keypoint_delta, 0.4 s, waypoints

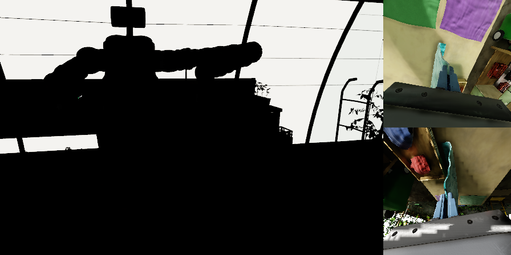R -349 214 1006, 57 82 -6, -21 22 95, 5. L 56 233 1092, -1 97 -23, 21 -22 -95, 3. Base. Camera 1282, 0 23 97, 100 -1 0

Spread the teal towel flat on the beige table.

R492522536504492481502499488 L493521535502495487504496478
